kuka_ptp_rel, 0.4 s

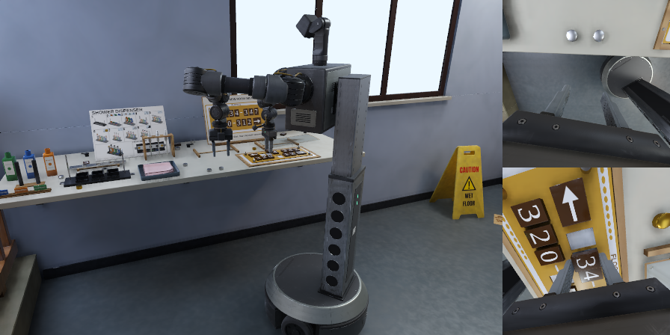R joints 89 24 -119 119 -64 -15 -51, 405 -182 39, 0 0 -100, 79 -61 0, 47. L joints 99 35 -114 121 -70 -3 125, 440 240 122, 0 0 -100, -75 -67 0, 57. Torso joints 804. Base. Camera -543 1578 646, 49 -80 -34, -86 -52 -1

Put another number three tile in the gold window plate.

R: PTP_REL {A1 -1.61, A2 0.05, A3 -0.55, A4 -1.07, A5 0.76, A6 -1.40, A7 -1.71}
R: GRIP(36.7)
